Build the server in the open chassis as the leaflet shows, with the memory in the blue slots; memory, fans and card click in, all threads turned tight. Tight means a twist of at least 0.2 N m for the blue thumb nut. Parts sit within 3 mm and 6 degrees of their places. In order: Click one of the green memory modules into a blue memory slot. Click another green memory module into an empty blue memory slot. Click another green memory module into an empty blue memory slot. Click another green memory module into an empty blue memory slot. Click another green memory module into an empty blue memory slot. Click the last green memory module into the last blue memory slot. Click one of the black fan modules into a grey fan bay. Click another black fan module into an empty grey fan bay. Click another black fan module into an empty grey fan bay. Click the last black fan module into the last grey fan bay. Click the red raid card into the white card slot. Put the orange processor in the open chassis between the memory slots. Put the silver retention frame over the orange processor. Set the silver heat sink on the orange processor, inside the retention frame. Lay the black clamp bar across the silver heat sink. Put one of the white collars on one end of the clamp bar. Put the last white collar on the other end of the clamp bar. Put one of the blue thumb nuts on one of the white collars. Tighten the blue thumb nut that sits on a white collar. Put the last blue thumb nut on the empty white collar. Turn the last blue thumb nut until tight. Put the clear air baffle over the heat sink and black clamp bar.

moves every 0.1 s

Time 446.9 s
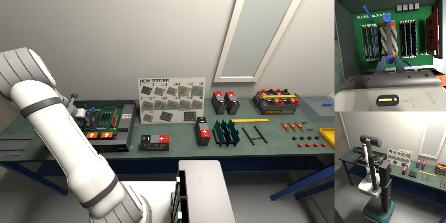C545 R376658388499593536600501503025e420539318 E410546

hold
R501500500
hold
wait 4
R500504501
R500508501
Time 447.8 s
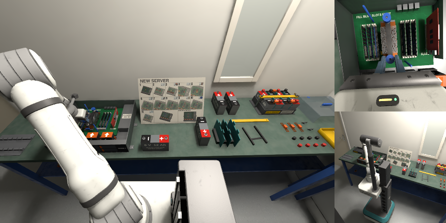C545 R376659388499593536600501502025e420539318 E410546

R500511501
R500510500
R500509500
R500509500
hold
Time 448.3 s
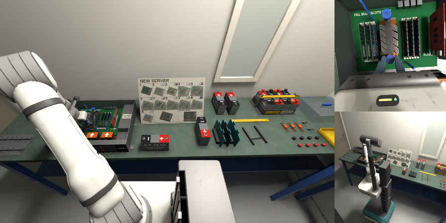C545 R375663389498593536600501503025e418541320 E410546

hold
R501504500500500499510
R501504500500500499507
hold
hold
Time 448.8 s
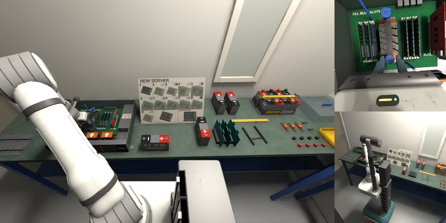C545 R376664388499593536600500502032e418542320 E410546

R500500500499500500500
R500500500495500500500
R500500500491500500500
R500500500487501499500
R500501499484500499500
